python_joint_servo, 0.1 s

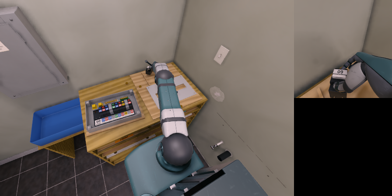R joints 21 81 44 3 53, 846 -270 99, 55 30 -78, 48 -88 0, 28, tips 15 17 124, 15 74 125, 6 45 63. Torso joints 748. Base. Head -24 54. Camera 8 142 870, 54 -24 -81, -41 -91 0
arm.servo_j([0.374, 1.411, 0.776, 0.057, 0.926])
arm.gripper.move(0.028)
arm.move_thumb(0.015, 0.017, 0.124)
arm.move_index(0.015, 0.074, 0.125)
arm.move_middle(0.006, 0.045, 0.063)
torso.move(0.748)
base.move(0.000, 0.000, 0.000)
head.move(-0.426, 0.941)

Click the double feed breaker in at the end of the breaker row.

arm.servo_j([0.336, 1.321, 0.940, -0.016, 0.928])
arm.gripper.move(0.012)
arm.move_thumb(0.016, 0.027, 0.123)
arm.move_index(0.016, 0.064, 0.124)
head.move(-0.425, 0.940)
